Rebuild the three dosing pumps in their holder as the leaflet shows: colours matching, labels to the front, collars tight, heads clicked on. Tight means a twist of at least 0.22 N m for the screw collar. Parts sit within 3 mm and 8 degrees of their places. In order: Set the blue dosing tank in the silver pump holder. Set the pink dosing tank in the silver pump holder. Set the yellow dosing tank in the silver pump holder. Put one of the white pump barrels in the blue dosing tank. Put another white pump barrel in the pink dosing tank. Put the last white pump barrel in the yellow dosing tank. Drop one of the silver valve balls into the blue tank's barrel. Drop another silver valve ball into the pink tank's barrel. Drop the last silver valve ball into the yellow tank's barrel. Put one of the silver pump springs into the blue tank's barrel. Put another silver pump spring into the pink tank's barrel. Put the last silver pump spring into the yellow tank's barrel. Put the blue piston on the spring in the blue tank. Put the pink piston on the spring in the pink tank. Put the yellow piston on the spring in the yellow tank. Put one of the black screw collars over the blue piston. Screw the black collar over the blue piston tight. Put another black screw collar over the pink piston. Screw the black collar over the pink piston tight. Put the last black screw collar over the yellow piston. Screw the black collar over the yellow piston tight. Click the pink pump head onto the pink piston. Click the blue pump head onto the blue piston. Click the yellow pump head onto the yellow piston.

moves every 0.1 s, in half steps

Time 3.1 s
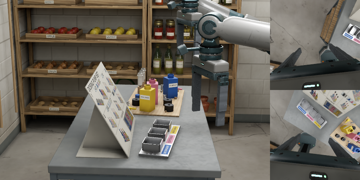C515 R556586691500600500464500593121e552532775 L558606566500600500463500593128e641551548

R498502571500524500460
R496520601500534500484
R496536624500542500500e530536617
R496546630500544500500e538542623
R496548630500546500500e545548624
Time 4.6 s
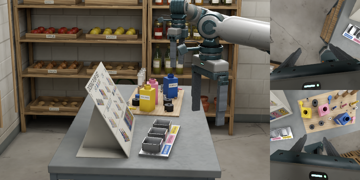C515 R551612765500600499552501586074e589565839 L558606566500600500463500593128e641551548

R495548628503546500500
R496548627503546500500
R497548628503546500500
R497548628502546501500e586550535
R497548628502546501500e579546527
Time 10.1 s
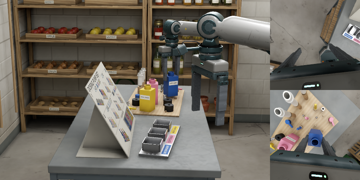C515 R549640814500600500591500541055e623584854 L558606566500600500463500593128e640551548

R504412436500490500500
R505418403500486500500
R506436380500482500500
R508462366500480500500
R509478361498478499500
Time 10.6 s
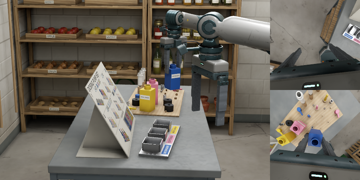C515 R549627792499600501586500551055e611578851 L558606566500600500463500593128e640551548

R510490357498478499500
R508494356498478499500
R508498356498478499500e392448439
R507500355498478499500e390444432
R507500355497478500500
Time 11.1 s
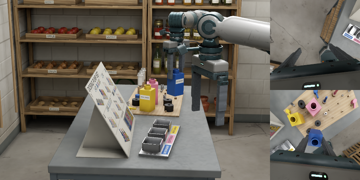C515 R550626762500600501577499564055e589568840 L558606566500600500463500593128e640551548

R504500355497478500500
R501502355497478500500
R497502354498478499500e390454385
R491502355498478499500e395460373
R485500355499478502500e405462371
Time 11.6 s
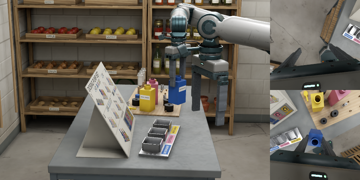C515 R550627732501600501566499575055e566558818 L558606566500600500463500593128e641551548

R479500357499478502500e413474364
R472500359499478502500e422476365
R466502360497478500500e432482363
R461500363497478500500
R455502363497478500500
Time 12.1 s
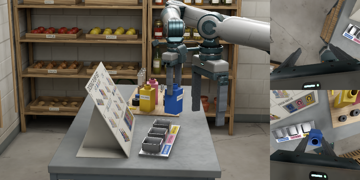C515 R543627703501600501553499585055e551552789 L558606566500600500463500593128e641551548

R452500364499478502500
R451502365499478502500
R450500367497478503500
R450500367497478503500e479508363
R447500367497478503500e488506362
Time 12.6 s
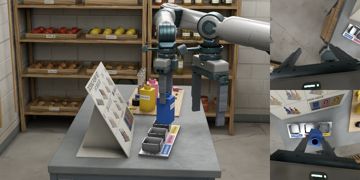C515 R533628674501600501538499592055e543553761 L558606566500600500463500593128e641551547

R447502367499478502500
R447502370499480502500
R450506375497480503500
R456512388497482503500
R467518418497486503500
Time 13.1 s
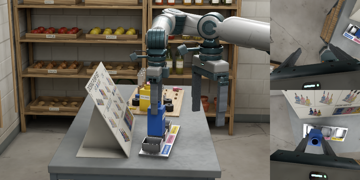C515 R523630647501600501524499597055e544556732 L558606566500600500463500593128e641551547

R479520451
R488516480
R493506496499498502500
hold
hold
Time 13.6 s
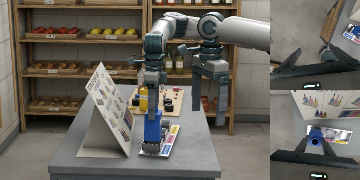C515 R521632643500600500522500598055e545559725 L558606566500600500463500593128e641551547

R502498501
hold
hold
hold
R499498507
hold
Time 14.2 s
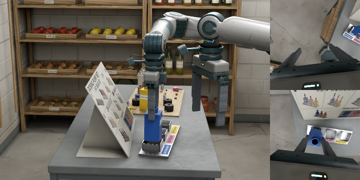C515 R521632643500600500522500598055e545559725 L558606566500600500463500593128e641551547

hold
R502498504
R502498504
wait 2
R502506504
R503514505
R503522505
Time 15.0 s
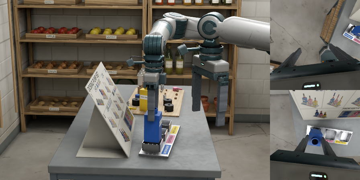C515 R521634643500600500522500598055e544559725 L558606566500600500463500593128e641551547

R502526504
R502530504
R502532504
R502530504
R502524501
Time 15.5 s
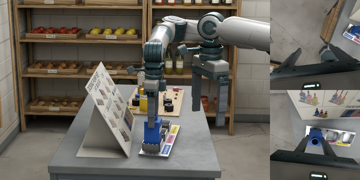C515 R521641644500600500522500598055e544563726 L558606566500600500463500593128e641551547

R502514501
hold
hold
hold
R502498504500500500518
hold
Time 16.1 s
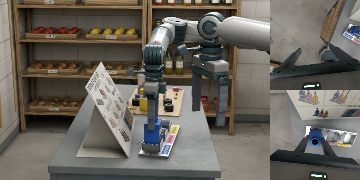C515 R521642643500600500522500598057e544564725 L558606566500600500463500593128e641551547

hold
hold
R500494503
R500480503
R502460504
R503434521
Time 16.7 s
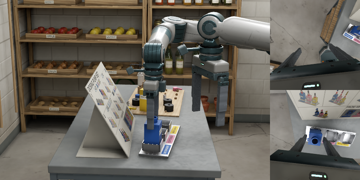C515 R521641644500600500522500598073e544563725 L558606566500600500463500593128e641551547

R504420542499498502500
R503434581
R504458610500496500500e491472607
R505482634501494498500e491486623
R506492640500494497500e496492630
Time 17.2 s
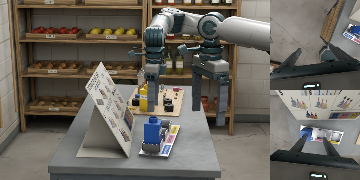C515 R521628660499600500520500598073e542555743 L558606566500600500463500593128e641551547

R507496641500494497500e502500632
R507498641e509502630
R507498641501494498500
R507498641
R507498641501494498500
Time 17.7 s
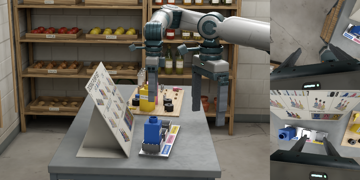C515 R522628689500600499516501599073e544555772 L558606566500600500463500593128e641551547

R506498640501494498500
R506498640501494498500e540508617
R506496640501494498500
R508496640
R508498640502494501500
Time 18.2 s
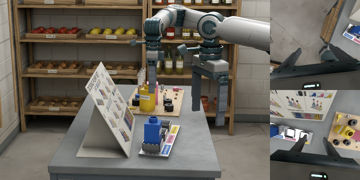C515 R522628718500600499512501599073e554557798 L558606566500600500463500593128e641551547

R507498639502494501500
R507496639
R507496639501494498500e568518593
R507496639e570518587
R507498639501494498500e573518581
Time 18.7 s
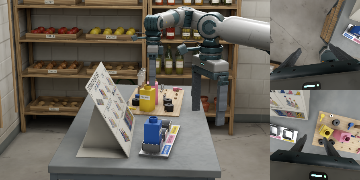C515 R523627748500600499507501600073e568562821 L558606566500600500463500593128e641551548

R505496637500494500500
R507498639502494501500
R508498637
R507502629503496500500
R506508614503496500500
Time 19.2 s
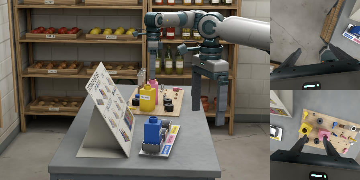C515 R524627777500600499504501600073e585568837 L558606566500600500463500593128e641551548

R506516583
R505520554
R502514525
hold
R502500501500498500500
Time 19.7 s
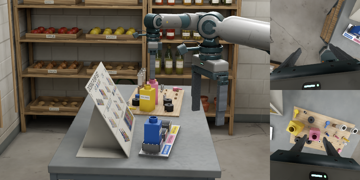C515 R524631788500600500502500600073e591571841 L558606566500600500463500593128e641551548

hold
hold
hold
R504508498
R504520495
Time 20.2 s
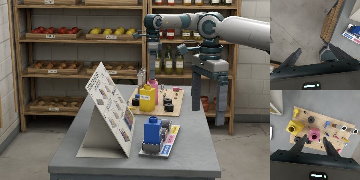C515 R524631788500600500501500600073e591571841 L558606566500600500463500593128e641551548

R503540497
R503552497
R503552500
R503542500
R503532500
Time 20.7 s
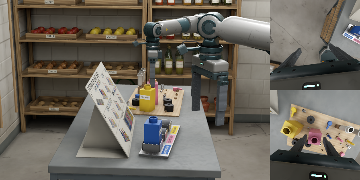C515 R524642788500600500501500600073e591572841 L558606566500600500463500593128e641551548

R504524498
hold
hold
hold
R503498500500500500460
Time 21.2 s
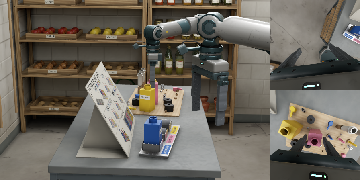C515 R524644788500600500501500600073e591573841 L558606566500600500463500593128e641551548

R503498500500500500460
R503498500500500500460
R503498500500500500490
R503498500500500500490
R503498500500500500490
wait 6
R503498497
R504498495
hold
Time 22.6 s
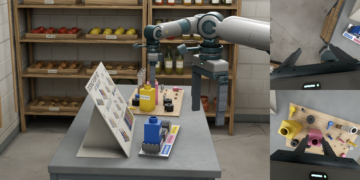C515 R524644788500600500502500600055e591573841 L558606566500600500463500593128e641551548

R503498497
hold
hold
R501478498
R503454497
R504416495500502500500
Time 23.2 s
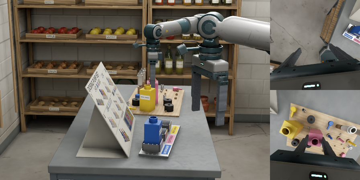C515 R524643787500600500501500600055e591573841 L558606566500600500463500593128e641551548

R506386490500504500500e489476491
R511366478500510500500e480468486
R513362466502514501500e471462478
R519370446500522500500e463458472
R525384427501530498500e456456466
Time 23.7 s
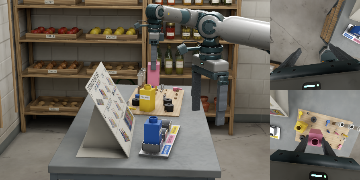C515 R526617782500600500509500600055e588567839 L558606566500600500463500593128e641551548

R530410408500538500500e452456460
R535440396500544500500e451458456
R537472390500548500500e450462453
R538496386498548499500e449466449
R538514386498548499500
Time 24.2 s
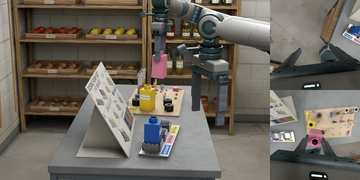C515 R532605762500600501540500592055e578558830 L558606566500600500463500593128e641551548

R535526386498548499500
R532532386498550499500
R525534386498550499500
R520534386497550500500e441478424
R512534385499548502500
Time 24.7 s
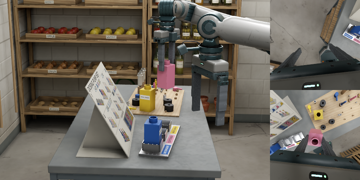C515 R538611738500600501569499572055e567554817 L558606566500600500463500593128e641551548

R507534386499548502500
R502534385499550502500
R495534387497550500500
R488532386499550502500e445490394
R483534387499548502500e449492390
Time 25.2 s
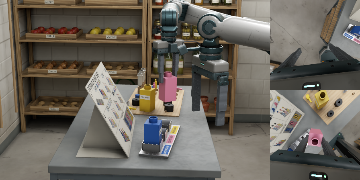C515 R538618716500600501589500546055e554551797 L558606566500600500463500593128e641551548

R478532386499548502500e453496385
R475534386499548502500e458502384
R473534386499548502500e462506383
R470534386499550502500e468508382
R469532388499548502500
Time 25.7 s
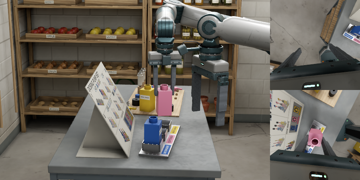C515 R533626689501600501600499509055e546550773 L558606566500600500463500593128e641551548

R469530393499546502500
R474528403499542502500
R481522426499534502500
R487514450499524502500
R493506474
